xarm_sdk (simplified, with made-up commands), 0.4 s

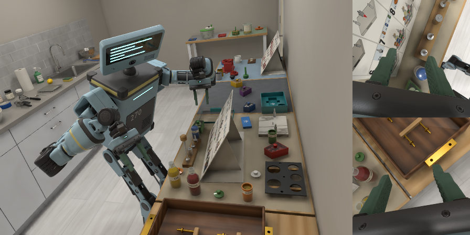R 461 -438 1109, 61 -16 -78, -23 -97 1, 64. L 445 107 1096, 20 -43 -88, -90 -44 0, 46. Base. Camera 1093 -991 1682, -54 71 -45, 83 52 -17
right.set_servo_cartesian([461.3, -437.7, 1109.2, 179.1, -38.9, -13.0])
right.set_gripper_position(495)
left.set_servo_cartesian([444.8, 107.2, 1096.1, 179.7, -28.1, -64.0])
left.set_gripper_position(354)
base.move(0.0, 0.0, 0.0)

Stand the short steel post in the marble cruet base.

right.set_servo_cartesian([461.4, -437.8, 1109.1, 179.2, -38.9, -13.0])
left.set_servo_cartesian([446.5, 31.1, 1040.4, 179.9, -11.8, -58.5])
